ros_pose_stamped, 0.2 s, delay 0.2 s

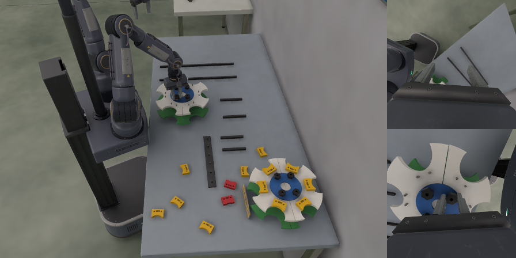R 359 -58 968, 0 -1 -100, -99 10 0, 27. L 365 387 1222, 0 0 -100, 92 39 0, 81. Base. Camera -81 -1185 2036, 29 61 -74, 90 -44 -1
right_pose: {position: {x: 0.3592, y: -0.0580, z: 0.9680}, orientation: {x: 0.670, y: -0.742, z: 0.003, w: 0.005}}
right_gripper: {position: 0.0268}
left_pose: {position: {x: 0.3650, y: 0.3873, z: 1.2220}, orientation: {x: -0.552, y: -0.834, z: -0.001, w: 0.002}}
left_gripper: {position: 0.0812}
base: {forward: 0.0000, left: 0.0000, turn_left: 0.000}

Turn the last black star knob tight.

right_pose: {position: {x: 0.3588, y: -0.0574, z: 0.9685}, orientation: {x: 0.311, y: -0.950, z: 0.003, w: 0.005}}
right_gripper: {position: 0.0418}
left_pose: {position: {x: 0.3647, y: 0.3876, z: 1.2218}, orientation: {x: -0.552, y: -0.834, z: -0.002, w: 0.002}}
base: {forward: -0.0001, left: 0.0001, turn_left: 0.000}
